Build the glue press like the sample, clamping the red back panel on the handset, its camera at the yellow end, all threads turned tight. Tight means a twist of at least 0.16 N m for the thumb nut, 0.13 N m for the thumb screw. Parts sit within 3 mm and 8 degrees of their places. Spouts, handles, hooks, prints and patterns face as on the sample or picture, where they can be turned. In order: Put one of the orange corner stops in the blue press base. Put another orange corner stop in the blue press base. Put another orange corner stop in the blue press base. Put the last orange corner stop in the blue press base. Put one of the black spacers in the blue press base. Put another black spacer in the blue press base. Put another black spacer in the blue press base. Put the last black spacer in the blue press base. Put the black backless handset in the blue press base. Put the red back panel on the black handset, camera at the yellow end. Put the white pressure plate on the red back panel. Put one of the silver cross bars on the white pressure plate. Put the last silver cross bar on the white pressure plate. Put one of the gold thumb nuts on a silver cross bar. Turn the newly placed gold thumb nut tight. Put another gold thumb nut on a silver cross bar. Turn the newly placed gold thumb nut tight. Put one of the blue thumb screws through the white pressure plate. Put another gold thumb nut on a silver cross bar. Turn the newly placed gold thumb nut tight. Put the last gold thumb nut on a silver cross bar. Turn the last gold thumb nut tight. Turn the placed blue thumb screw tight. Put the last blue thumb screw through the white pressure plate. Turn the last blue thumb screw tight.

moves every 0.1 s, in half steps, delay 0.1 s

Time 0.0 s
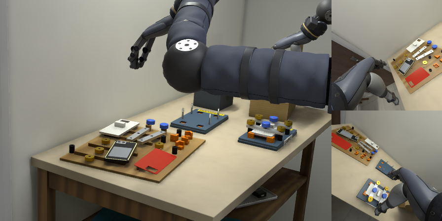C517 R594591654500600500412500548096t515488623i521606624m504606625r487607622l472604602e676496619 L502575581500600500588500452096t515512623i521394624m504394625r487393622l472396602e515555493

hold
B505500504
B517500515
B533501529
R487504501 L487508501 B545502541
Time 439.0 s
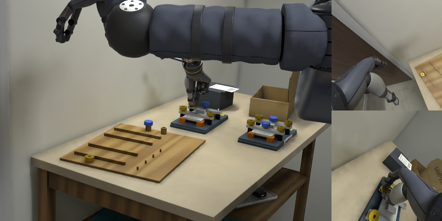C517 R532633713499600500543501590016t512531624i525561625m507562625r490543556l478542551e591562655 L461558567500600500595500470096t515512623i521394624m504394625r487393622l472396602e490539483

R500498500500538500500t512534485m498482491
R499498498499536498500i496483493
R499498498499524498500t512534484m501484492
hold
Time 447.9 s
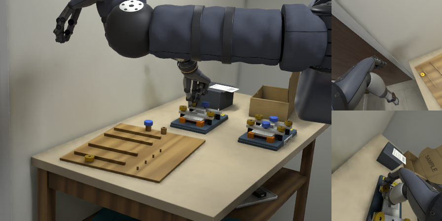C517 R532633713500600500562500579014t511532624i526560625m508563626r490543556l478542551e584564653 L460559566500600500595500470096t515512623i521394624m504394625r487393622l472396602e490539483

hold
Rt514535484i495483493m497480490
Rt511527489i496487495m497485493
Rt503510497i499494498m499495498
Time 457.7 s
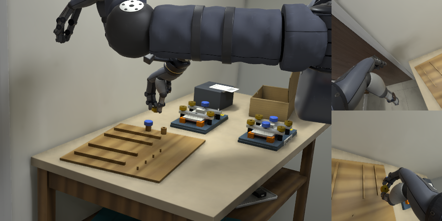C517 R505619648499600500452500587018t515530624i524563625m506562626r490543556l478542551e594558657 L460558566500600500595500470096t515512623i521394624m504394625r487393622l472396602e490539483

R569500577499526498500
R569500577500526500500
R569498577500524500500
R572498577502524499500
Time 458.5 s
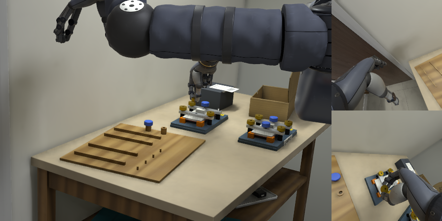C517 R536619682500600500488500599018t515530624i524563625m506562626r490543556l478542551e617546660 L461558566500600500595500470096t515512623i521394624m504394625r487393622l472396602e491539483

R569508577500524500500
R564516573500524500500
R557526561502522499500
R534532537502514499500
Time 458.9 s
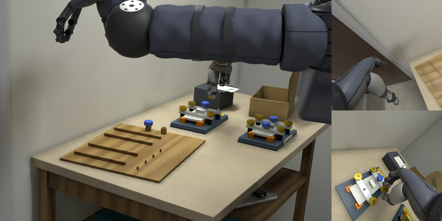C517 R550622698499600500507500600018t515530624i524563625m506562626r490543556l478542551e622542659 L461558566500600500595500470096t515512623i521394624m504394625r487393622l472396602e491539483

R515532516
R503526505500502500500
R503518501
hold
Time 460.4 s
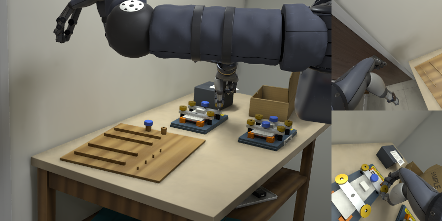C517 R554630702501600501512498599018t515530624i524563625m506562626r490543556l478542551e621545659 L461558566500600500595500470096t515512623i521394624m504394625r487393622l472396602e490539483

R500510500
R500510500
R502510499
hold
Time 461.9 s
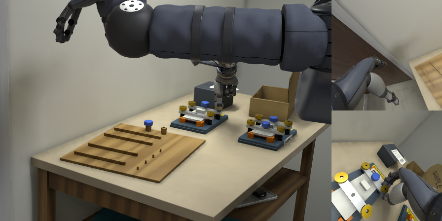C517 R554632702501600501512498599018t515529624i524563625m507561625r490543556l478542551e620546659 L461558566500600500595500470096t515512623i521394624m504394625r487393622l472396602e490539483

R500500500
hold
hold
hold
R500500500
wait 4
Rt500505499i499498499m500497499
Rt500499500i500501500m500501500
Rt500498500i500502500m500502500
Rt500497500i500503500m500503500
Rt500497500i500504500m500504500
Rt500493500i500508500m500510500r500498502l500499502
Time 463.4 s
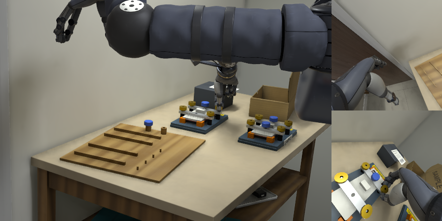C517 R554632702501600501512499599025t515526625i524566625m507565625r490543556l478542551e620546659 L461558566500600500595500470096t515512623i521394624m504394625r487393622l472396602e490539483

Rr500499504l500499503
Rr500497504l501498505
Rr500499506l500499503
Rl501498504
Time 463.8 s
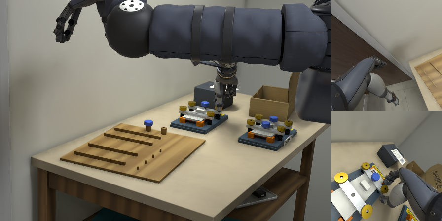C517 R554632702501600501512498599038t514520625i524573625m507573625r490540561l479540555e620546659 L461558566500600500595500470096t515512623i521394624m504394625r487393622l472396602e490539483

R506498501506500498500r500500504
R514496503518500498500l501499503
R520494506525500498500r500500502l500500502
R522490505525500498500
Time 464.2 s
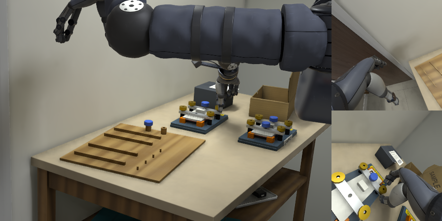C517 R557631703502599512512488598038t514520625i524573625m507573625r491540565l479539559e621545659 L460558566500600500595500470096t515512623i521394624m504394625r487393622l472396602e490539483

R512492507519500500500
R496496512
R487500509
R488500500
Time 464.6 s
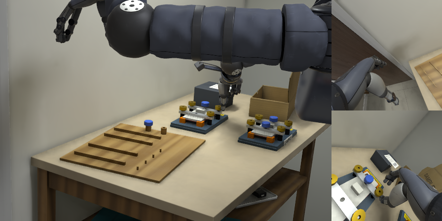C517 R557630705502598520512479597039t513519625i524573625m507573625r490540566l479539559e621546659 L461558566500600500595500470096t515512623i521394624m504394625r487393622l472396602e490539483

R482500498t503502500
R469500501
R468500514t506503500
R476500530
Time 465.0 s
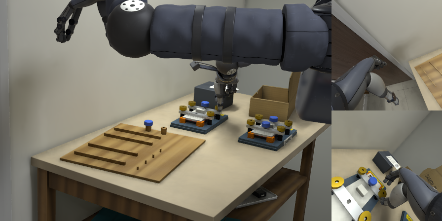C517 R553630705502598520512480597044t513515625i524573625m507573625r490540566l479539559e618549659 L461558566500600500595500470096t515512623i521394624m504394625r487393622l472396602e491539483

R491500544t506508499
R505500552t502510499
R530500535t499506499
R555498507t497500500
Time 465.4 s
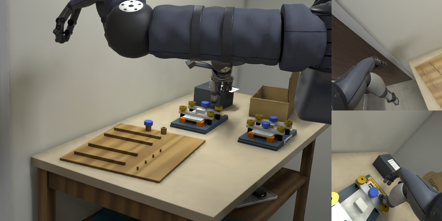C517 R553631714502598520512480597035t518523624i524573625m507573625r490540566l479539559e617549659 L460559567500600500595500470096t515512623i521394624m504394625r487393622l472396602e490539483

R548498478t497497500
R515498454
R487500451
R477502465
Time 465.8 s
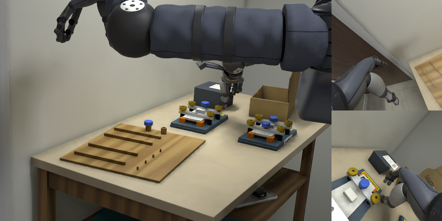C517 R559630707502598521512479597037t513521624i524573625m507573625r490540566l479539559e622546659 L461558566500600500595500470096t515512623i521394624m504394625r487393622l472396602e490539483

R469502482
R462500496
R465498513500500500500t506500501
R475500531t507503501
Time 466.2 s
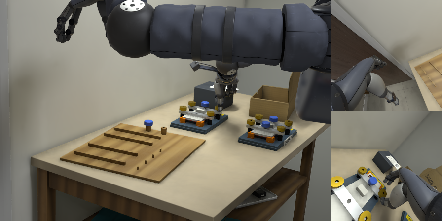C517 R553631705503598520512480597043t512515624i524573625m507573625r490540566l479539559e618549659 L461558566500600500595500470096t515512623i521394624m504394625r487393622l472396602e491539483

R489500545t506506500
R505500552t503509500
R530500535t500507499
R556498509t498502500
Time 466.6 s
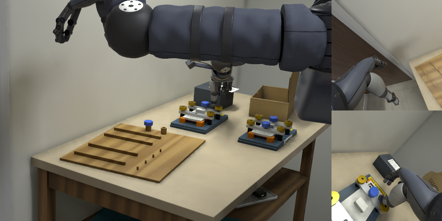C517 R553631714503598520512480597037t518522625i524573625m507573625r490540566l479539559e617550659 L460559567500600500595500470096t515512623i521394624m504394625r487393622l472396602e490539483

R548498478t497499500
R514498455
R487500454
R475500466
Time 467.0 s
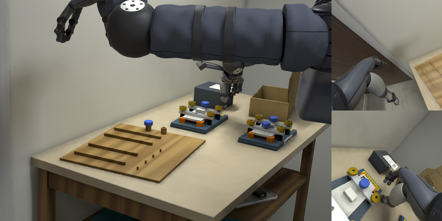C517 R559631707503598521512479597036t514522624i524573625m507573625r490540566l479539559e622546659 L461558566500600500595500470096t515512623i521394624m504394625r487393622l472396602e490539483

R469500482
R462500494t504498500
R465500513t506500500
R475500531t507503500
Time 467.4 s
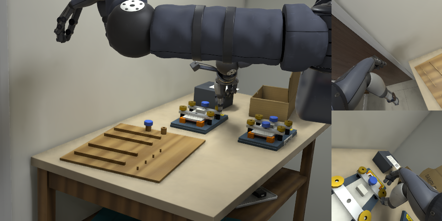C517 R553631705503598520512480597043t512515625i524573625m507573625r490540566l479539559e618550659 L461558566500600500595500470096t515512623i521394624m504394625r487393622l472396602e491539483

R489500545t506506500
R505500552t503508499
R530500538t500506499
R554498510t498501500
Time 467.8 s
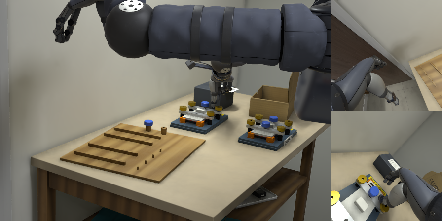C517 R553631714503598520512480597037t518521624i524573625m507573625r490540566l479539559e617550659 L460559567500600500595500470096t515512623i521394624m504394625r487393622l472396602e490539483

R548498478t497499500
R515498454
R488500453
R475500466
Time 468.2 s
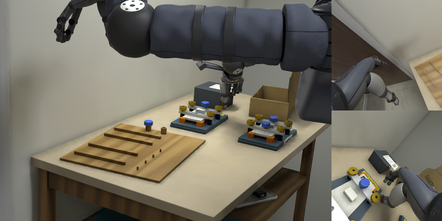C517 R559631707503598521512479597037t514521624i524573625m507573625r490540566l479539559e622546659 L461558566500600500595500470096t515512623i521394624m504394625r487393622l472396602e490539483

R469500482
R463500495t503498501e475516502
R465498513t505500501
R475498531t506503501
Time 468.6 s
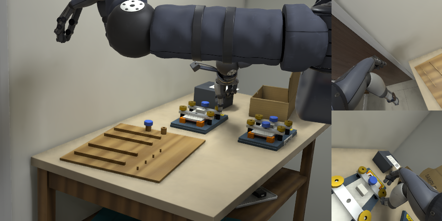C517 R553631705503598520512480597044t512515625i524573625m507573625r490540566l479539559e618549659 L461558566500600500595500470096t515512623i521394624m504394625r487393622l472396602e491539483

R489500545t506506500
R503500553t503509499
R530500538t500509499
R555500512t498502499
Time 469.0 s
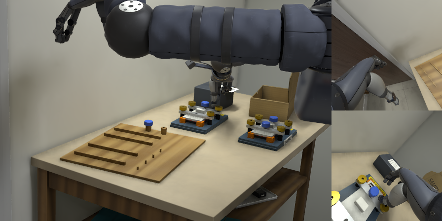C517 R553631714503598520512480597037t518522624i524573625m507573625r490540566l479539559e617550659 L460559567500600500595500470096t515512623i521394624m504394625r487393622l472396602e491539483

R549498480
R515498454t498498500
R487500451
R475500466
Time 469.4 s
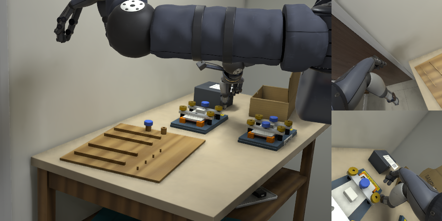C517 R559631707503598521512479597035t514523624i524573625m507573625r490540566l479539559e622546659 L461558566500600500595500470096t515512623i521394624m504394625r487393622l472396602e490539483

R469502482t501497501
R463500495t503497501
R468498506t506499501
R478500514t507502500
